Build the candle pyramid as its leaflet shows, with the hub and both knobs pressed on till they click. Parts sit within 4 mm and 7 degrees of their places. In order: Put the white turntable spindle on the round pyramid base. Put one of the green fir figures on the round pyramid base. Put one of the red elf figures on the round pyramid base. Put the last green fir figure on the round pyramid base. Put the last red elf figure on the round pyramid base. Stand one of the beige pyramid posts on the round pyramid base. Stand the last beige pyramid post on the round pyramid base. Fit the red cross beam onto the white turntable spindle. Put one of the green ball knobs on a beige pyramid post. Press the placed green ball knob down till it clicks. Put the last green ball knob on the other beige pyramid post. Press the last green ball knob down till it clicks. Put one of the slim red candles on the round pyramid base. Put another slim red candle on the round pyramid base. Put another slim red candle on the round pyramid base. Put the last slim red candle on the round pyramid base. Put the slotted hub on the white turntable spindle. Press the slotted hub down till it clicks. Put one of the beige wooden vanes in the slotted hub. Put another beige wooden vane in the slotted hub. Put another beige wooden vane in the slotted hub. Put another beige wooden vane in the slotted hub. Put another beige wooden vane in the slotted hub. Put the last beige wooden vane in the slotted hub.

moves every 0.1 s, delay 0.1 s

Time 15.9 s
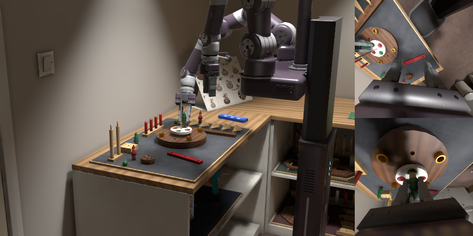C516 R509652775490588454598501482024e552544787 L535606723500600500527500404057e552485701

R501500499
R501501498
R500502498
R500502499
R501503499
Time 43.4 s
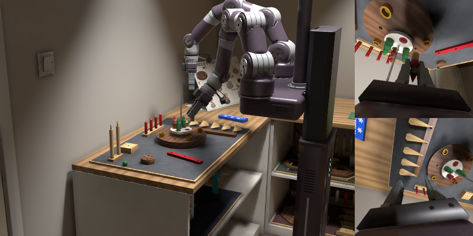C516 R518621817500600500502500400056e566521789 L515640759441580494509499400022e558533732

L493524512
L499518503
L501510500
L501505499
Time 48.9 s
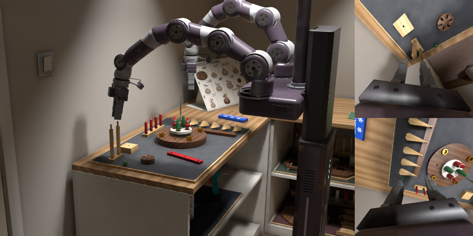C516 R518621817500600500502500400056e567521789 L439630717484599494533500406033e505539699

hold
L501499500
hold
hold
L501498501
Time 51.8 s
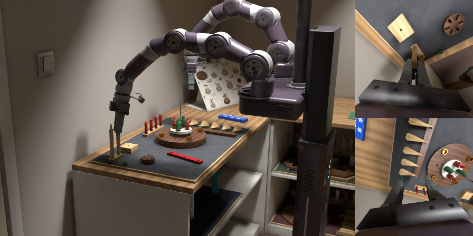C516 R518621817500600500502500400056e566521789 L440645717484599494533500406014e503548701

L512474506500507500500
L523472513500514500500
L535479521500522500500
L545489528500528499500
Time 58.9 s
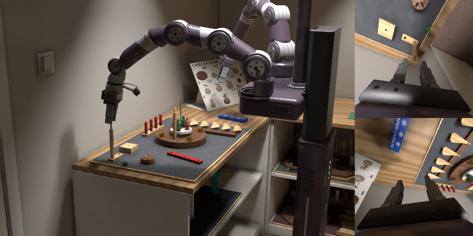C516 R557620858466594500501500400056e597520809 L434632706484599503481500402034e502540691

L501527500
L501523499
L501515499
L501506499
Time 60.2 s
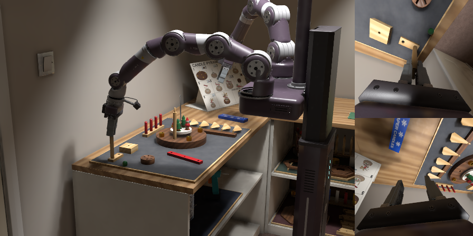C516 R557620858466594500501500400056e597520809 L434645706483599503481500402014e500549691

L502481502
L511473512500499500500
L520471525500497500500
L529477538500496499500
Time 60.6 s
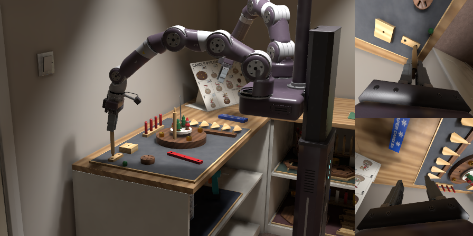C516 R557620858466594500501500400056e597520809 L436639709483598504482500402014e502543692

L535485547500495499500
L538489550500495500500
L539490550500495500500
L539489550501495499500
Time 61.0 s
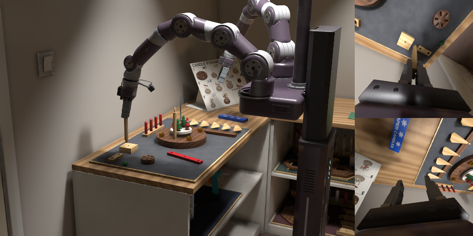C516 R557620858466594500501500400056e597520809 L449631727482598502489500401014e511533703

L538489550501495499500
L538490549501495499500
L538490550500495499500
L538489550500495499500
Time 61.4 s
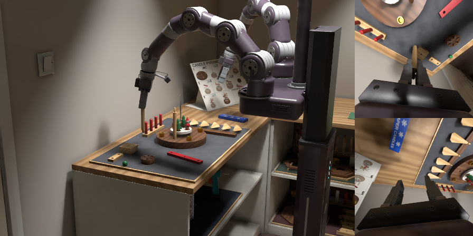C516 R557620858466594500501500400056e597520809 L466627749483598500496500400014e521528715

L538489550501495500500
L539490549501495500500
L541492547501496499500
L546498540501497499500
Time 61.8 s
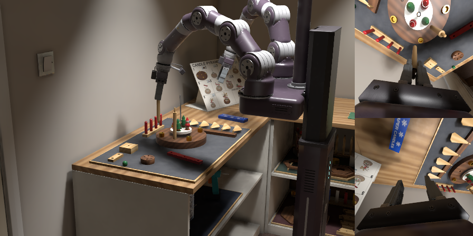C516 R557620858466594500501500400056e597520809 L482622770483598499504499400014e530528726

L552505531501498500500
L555512521
L552517513
L536523506
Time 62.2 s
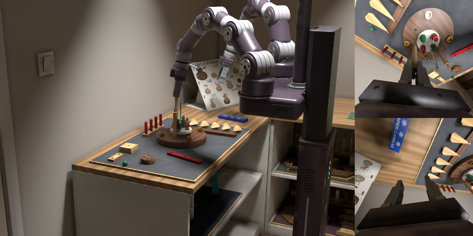C516 R557620858466594500501500400056e597520809 L503624785482598499507500400014e542529734

L518526502500500499500
L507520500
L502511499
L500504498
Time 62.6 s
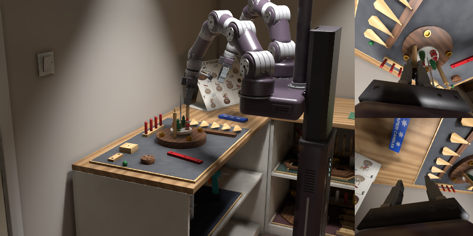C516 R557620858466594500501500400056e597520809 L514634787483599498507499400014e546534738

L500501498
hold
hold
hold
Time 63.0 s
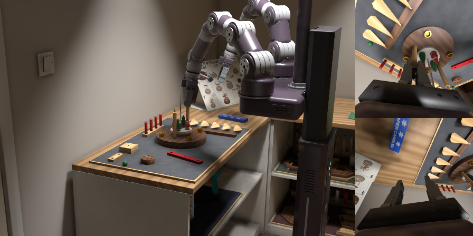C516 R557620858466594500501500400056e597520809 L514635787483599498507500400014e546534738

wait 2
L500501499
L499502499
L499503499
L500504499
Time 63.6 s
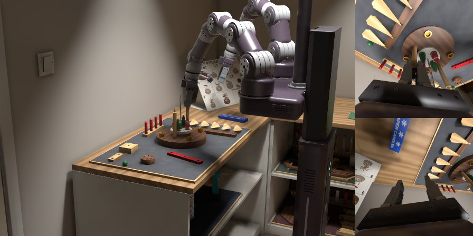C516 R557620858466594500501500400056e597520809 L513636787483599498507500400014e545535739

L500504499
L500503499
L501503498
L501504498
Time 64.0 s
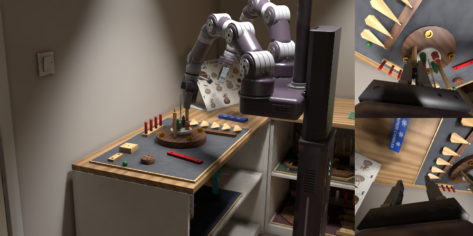C516 R557620858466594500501500400056e597520809 L513638787483599498507499400014e545537739

L500504499
L500504499
hold
hold
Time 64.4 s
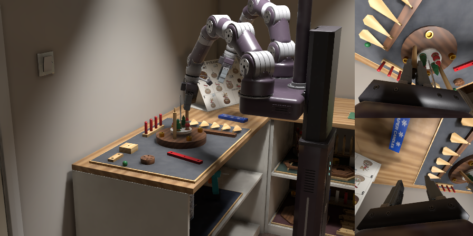C516 R557620858466594500501500400056e597520809 L513640787483599498507499400014e545538740

hold
L501499499500500500511
hold
hold
hold
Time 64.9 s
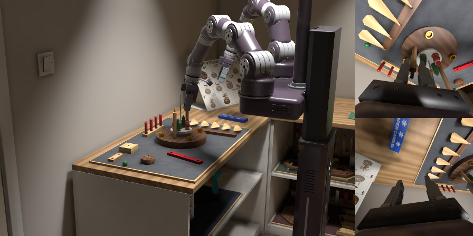C516 R557620858466594500501500400056e597520809 L513640787483599498507499400025e545538740

L500494498
L500486498
L500472497
L501456496
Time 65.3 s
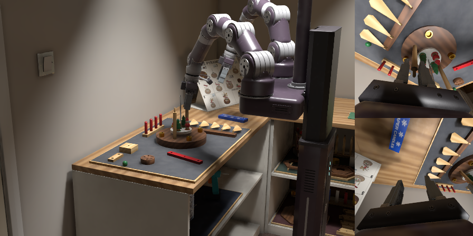C516 R557620858466594500501500400056e597520809 L513638787483599498507500400025e545536739

L502454483500505496506
L502466460500513491500
L502486444500517488503
L502505438499518487500
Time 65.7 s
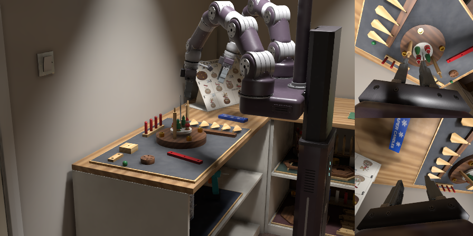C516 R557620858466594499501500400056e597520809 L514621779489599500498500400031e545522730

L501519439498518488500
L501528442497516489500
L500533444496515490505
L500534444496515491500
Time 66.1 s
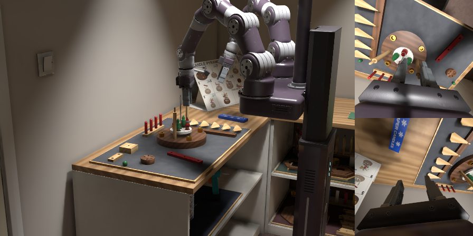C516 R557620858466594500501500400056e597521809 L514628754507600499473501404034e538518719

L500534443496515491500
L499534442495515491500
L499534443494515492504
L499534444494515492500
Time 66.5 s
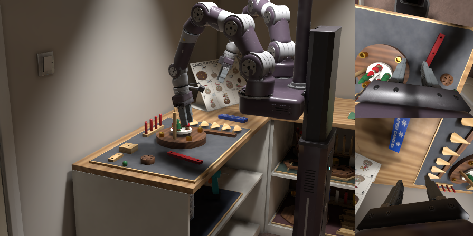C516 R557620858466594500501500400056e597520809 L513643730520598491452501412039e527525714

L499535453495512494500
L500536466496509496500
L500532480497505498500
L500524491
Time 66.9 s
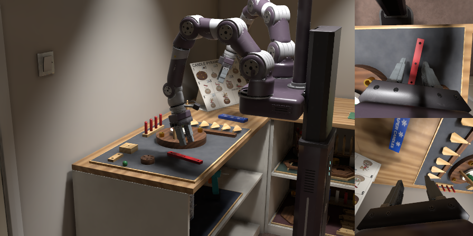C516 R557620858466594500501500400056e597520809 L513658711527594480438502422043e517538710

L500514498499501501500
L501506499
L501501499
hold
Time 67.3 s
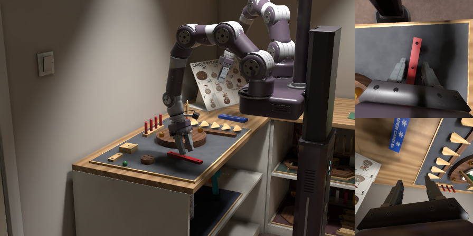C516 R557620858466594500501500400056e597520809 L513665709527594478436500423043e514545711

hold
L500507499
L500513499
L500514499
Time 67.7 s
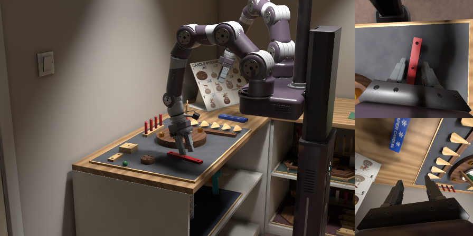C516 R557620858466594500501500400056e597520809 L513667709527594478436500423043e514546711

L501512499
L501507499
hold
hold
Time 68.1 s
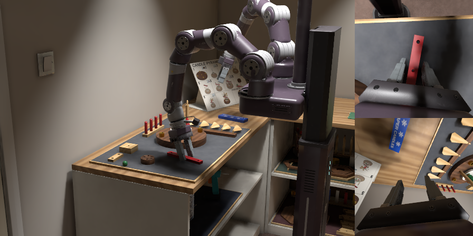C516 R557620858466594500501500400056e597520809 L513672709527594478436500423043e513551712

L500499499500499500460
L500499499500499500460
L500500499500500500461
hold
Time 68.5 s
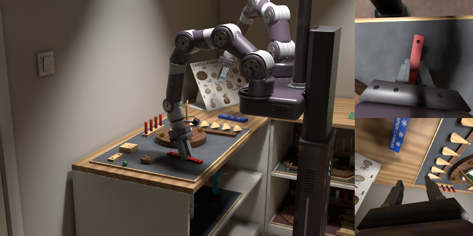C516 R557620858466594500501500400056e597521809 L513672709527594478437500423023e513551711

hold
hold
L501491499
L500480501500498500500
L497469512500488500500
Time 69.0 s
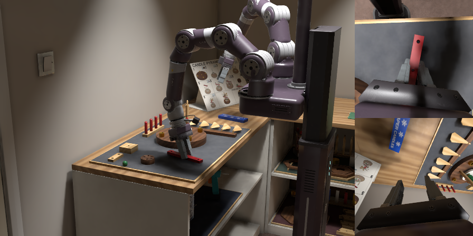C516 R557620858466594500501500400056e597521809 L513669709527594478437500423023e513549711

L493461523500478499500
L490458531501471499500
L489458536501466499500
L488459538501464499500
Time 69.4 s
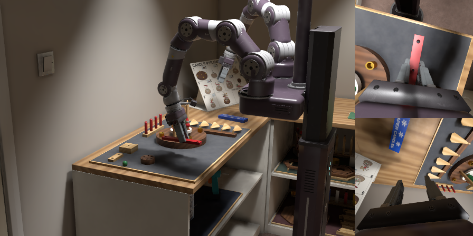C516 R557620858466594500501500400056e597520809 L509653720532594488466500406023e516538710

L487458539501464499500
L486459539501464500500
L487459538500464500500
L489459539501464499500
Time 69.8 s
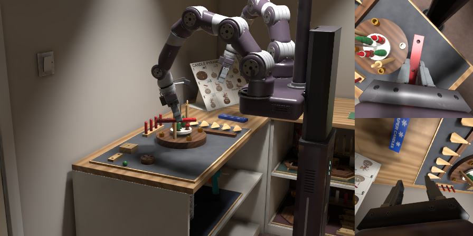C516 R557620858466594500501500400056e597520809 L504636736533594506519500402023e520528709

L491460541501465499500
L497461545501465499500
L504463548501465500500
L512467548501467500500
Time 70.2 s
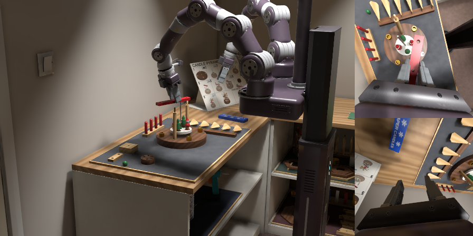C516 R557620858466594500501500400056e597520809 L501619755527594522566499425023e526520710

L515473546501470500500
L513490534501478500500
L508506521501486500500
L503512509501493499500
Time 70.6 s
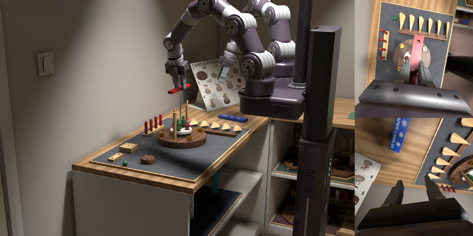C516 R557620858466594500501500400056e597520809 L507612773516594530590499455023e535514715

L501509502
L500504499
L501502498
hold
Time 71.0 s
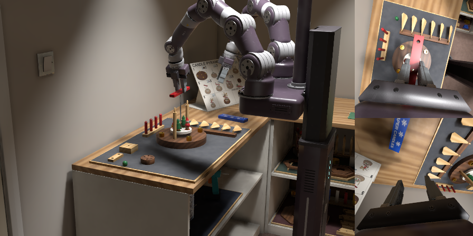C516 R557620858466594500501500400056e597520809 L507615774515594532591499459023e534516717

hold
hold
L500500499500500501500
L501501500500499502500
L501502500500499502500
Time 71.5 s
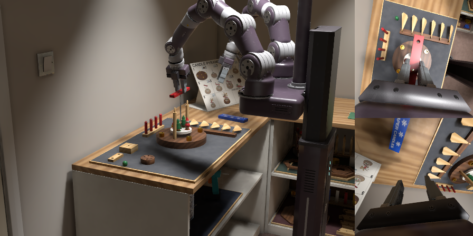C516 R557620858466594500501500400056e597520809 L507616775514594532591500459023e534517717

L501504499
L501505498
L500505498
L500504499
